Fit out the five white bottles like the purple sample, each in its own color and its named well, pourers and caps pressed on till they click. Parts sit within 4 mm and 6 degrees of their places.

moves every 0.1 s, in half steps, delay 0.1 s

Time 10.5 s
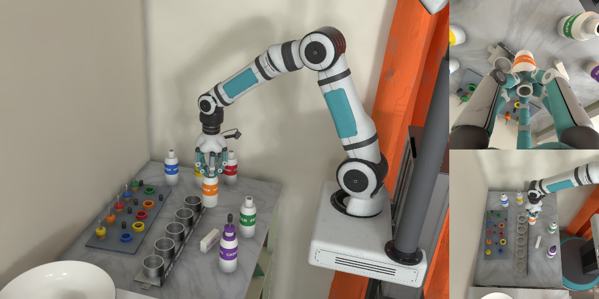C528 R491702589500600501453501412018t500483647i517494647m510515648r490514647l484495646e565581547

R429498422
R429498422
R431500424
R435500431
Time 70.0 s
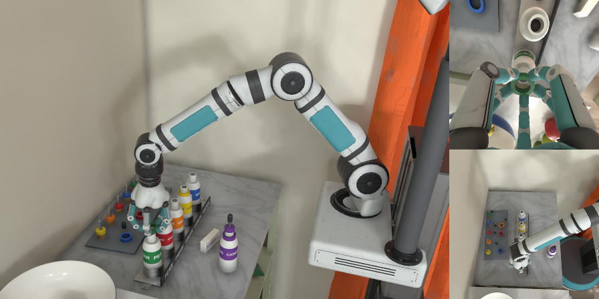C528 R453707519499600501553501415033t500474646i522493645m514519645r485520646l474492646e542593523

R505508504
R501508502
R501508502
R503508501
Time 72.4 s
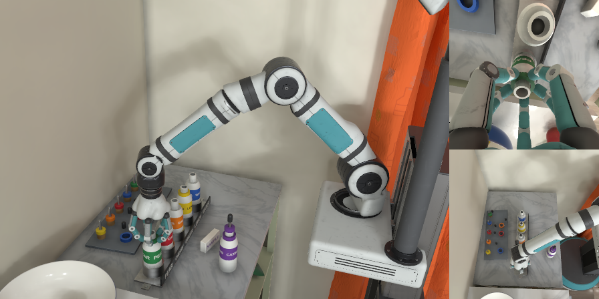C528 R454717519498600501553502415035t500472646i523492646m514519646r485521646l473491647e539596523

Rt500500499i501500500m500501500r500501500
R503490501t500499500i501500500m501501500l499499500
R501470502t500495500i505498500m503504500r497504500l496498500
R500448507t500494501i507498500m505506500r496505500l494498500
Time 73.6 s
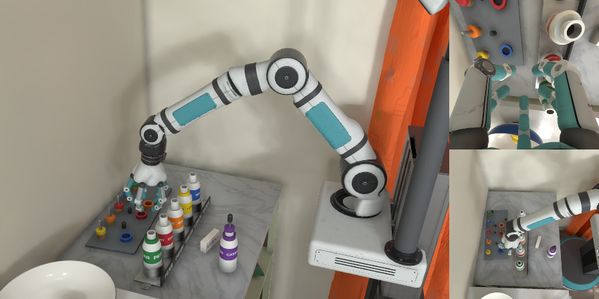C528 R444707550484599502532507406051t500466647i532490646m520527646r480527646l468489647e542593534

R474522600501524516500
R473520601501524516500
R474522600501524516500
R474520600501522516500
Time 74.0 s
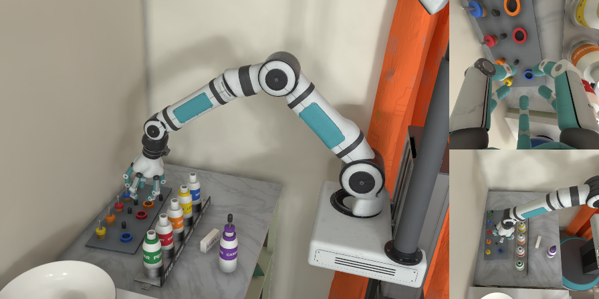C528 R437711572474596506513510401051t500466647i532490646m520528646r480527646l468489647e539598543

R474520600501522516500
R473520601500524517500
R473522601500524517500
R473522601501524516500
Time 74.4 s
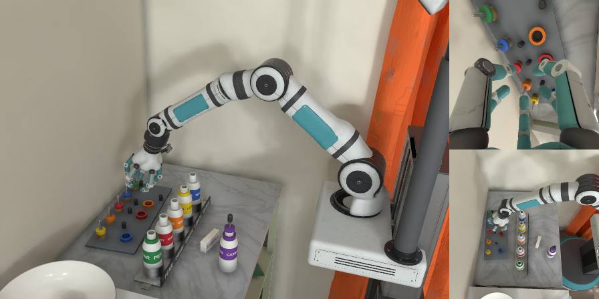C528 R431716594464593512495510401051t500466647i532490646m520528646r480527646l468489647e535605552

R473520599501524516500
R473520599501522516500
R474522596500520514500
R476524589501516512500
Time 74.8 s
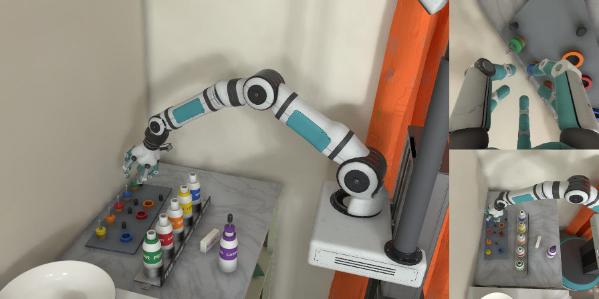C528 R424721617457588519477509403051t500466647i532490646m520528646r480527646l468489647e531616562

R482524566
R490520538
R497510517501502502500
R499502503
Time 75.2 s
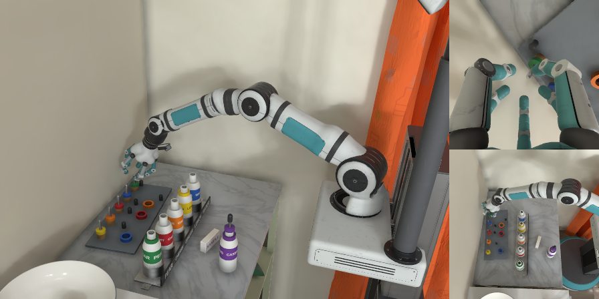C528 R420727630455587521471508405051t500466647i532490646m520528646r480527646l468489647e528628569

hold
hold
hold
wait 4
R502520499t500503500i497501500m499498500r502498500l503501500
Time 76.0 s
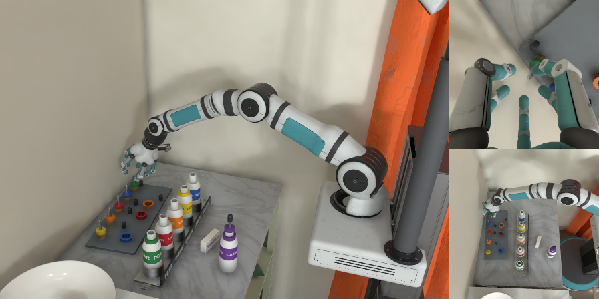C528 R420727630455586522470508405051t500466647i532490646m520528646r480527646l468489647e528629569

R501544497t500505500i496501500m498496500r503496500l505502500
R501556497t500505500i496501500
R500552500t500505500i496501500m498497500r503496500l505502500
R503540501t500505500i496501500m497497500r503496500l505501500
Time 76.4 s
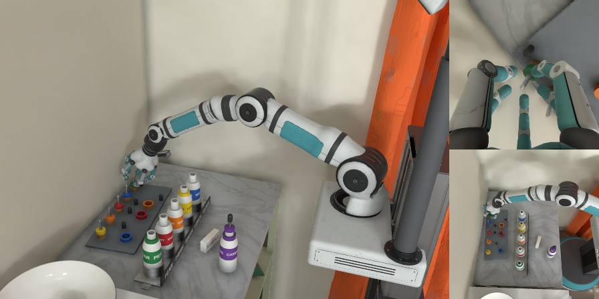C528 R420735629455587522470508405044t500470647i529491646m518525646r483524646l471491647e527634569

R503524501t500505500i496501500m497497500r503496500l505501500
R502508499t500505500i496501500m497497500r503496500l505501500
Rt500505500i496501500m498496500r503496500l505502500
Rt500505500i496501500m498496500r503496500l505502500
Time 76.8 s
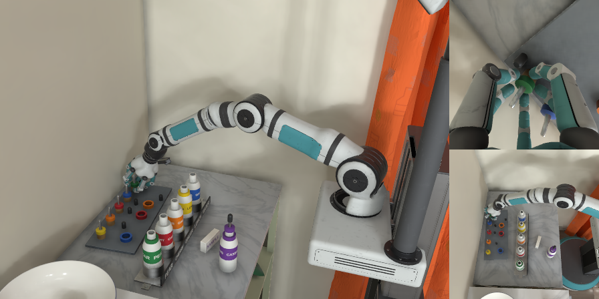C528 R419741629455586522470508405033t500476647i525492646m515522646r486520647l477492647e526638570

Rt500499500i499500500m497496500r503496500l505502500
Rt500502499i499501499m499499499r501498499l502501499
Rt500508496i491503495m495493495r505492495l509503495
Rt500514494i483506492m491487492r509487491l515505491
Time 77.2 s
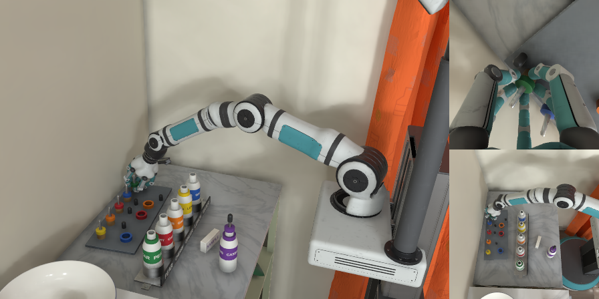C528 R419741629455586522470508405030t500477647i524492647m514520647r487518647l480493647e526638570

Ri485505493
R504494499t500512494
R503474498l513504493
R502448496
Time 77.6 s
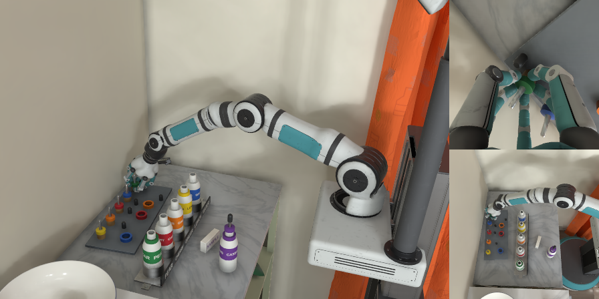C528 R420741629455587522470508405027t500479647i522493646m514519646r488517646l481494646e526638570

R503420491t500513493i484505492m491487492r509486491l515505491
R510410479t500514493i484505492m490486492r510485491l516505491
R515414455499500498500i483505491m490485491r511484490l517505490
R521428435498500497500t500515492i485503492m489486491r511484489l517505490
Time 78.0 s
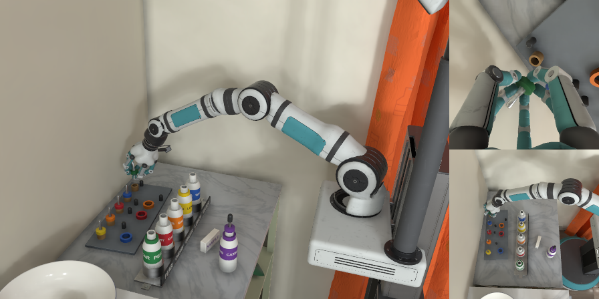C528 R421724626454586522470508405026t500479646i520494645m513517645r488517646l482494646e528627567

R526450419498500497500t500514493i487502493m491488493r510485491l515505492
R528468407498500497500t500515492i485503492m490487491r511484489l517505490
R531478404499500496500t500514493i486502493m491488493r510486491l515505492
R531480404498500494500t500515492i484503492m489487491r511484489l517505490
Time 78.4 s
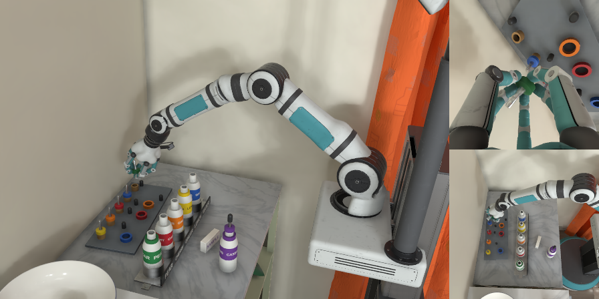C528 R426715607456587521470508405025t500479646i520494645m513517645r488516646l482494646e534610558

R532480402t500516491i483503491m489486490r511483488
R532482402498500497500
R531482404497498495500t500514493i486502493m490489493r509486491l515505492
R531482404t500515492i484502492m489487492r511484490l517505490
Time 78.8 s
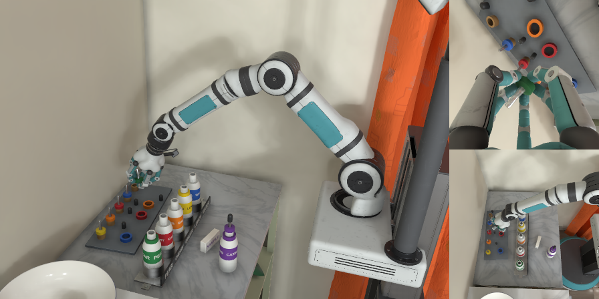C528 R433711586459589520471508405025t500479646i520494645m513517645r488516646l482494646e539599548

R531480404498500497500t500514493i486501493m490489493r509486491l515505492
R531480404497500495500t500512494i489500495m492491495r508488493l512504494
R531482404497500495500t500513493i487500494m491490493r509486492l514504492
R531482404497500495500i488500495m491491494r508487493l513504493
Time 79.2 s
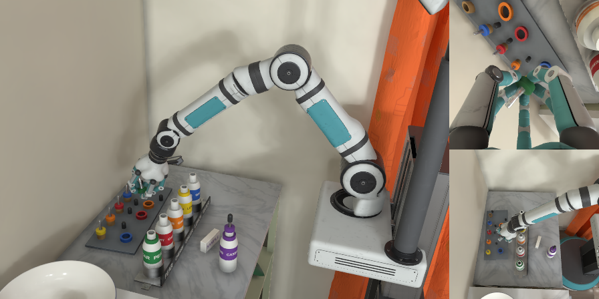C528 R439707564461590518471507404026t500479647i520494645m513517646r488516646l482494646e545592538

R531482404
R532482405498500497500t500514492i486501493m490489492r510485490l515505491
R532480405497500495500t500513494i488500495m491491494r509487492l513504493
R532480405t500514492i486500493m490489492r510485490l515505491
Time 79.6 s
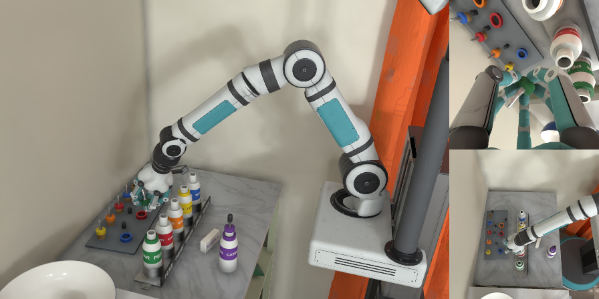C528 R446703542464592517471507405026t500479646i520494645m513517645r488516646l482494646e551587529

R531484408498500497500t500516492i484501492m489487491r511484489l517505490
R529486415t500512494i489499495m492492495r508488493l512504494
R522496436
R513502459499500498500r507488493
